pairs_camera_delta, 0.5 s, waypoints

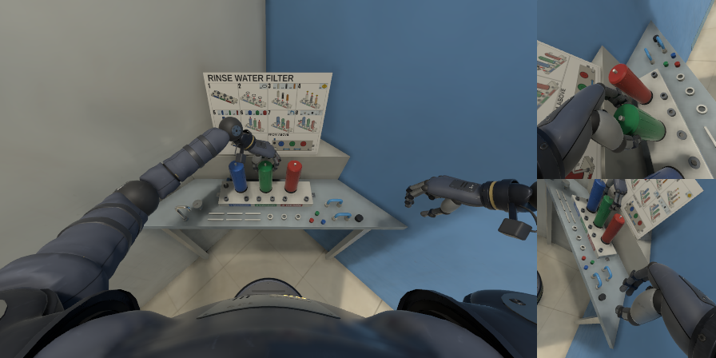R 417 80 499, 0 57 82, -61 -65 45, 25, tips 15 27 125, 23 66 126, 7 67 126, -10 41 66, -21 39 60. L -10 -44 712, 0 57 82, -99 14 -10, 51, tips 16 -12 124, 24 -77 125, 6 -77 125, -10 -41 57, -22 -41 52. Base. Head 0 55. Camera 737, 0 -57 -82

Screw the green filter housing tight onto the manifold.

R: position x=+1 y=+0 z=+1 thumb thumb_x=+0 thumb_y=+0 thumb_z=+0 index index_x=+0 index_y=+1 index_z=+0 middle middle_x=+0 middle_y=+0 middle_z=+0 ring ring_x=+0 ring_y=+0 ring_z=+0 little little_x=+0 little_y=+0 little_z=+0 | L: position x=+0 y=+1 z=+1 rotation rx=-0.3 ry=+28.1 rz=+39.8 grip=-14 thumb thumb_x=+0 thumb_y=-17 thumb_z=-2 index index_x=-1 index_y=+9 index_z=-1 middle middle_x=+0 middle_y=+9 middle_z=-2 ring ring_x=-1 ring_y=-1 ring_z=-1 little little_x=+0 little_y=+0 little_z=-1 | base forward=+0 left=+0 turn_left=+0.0
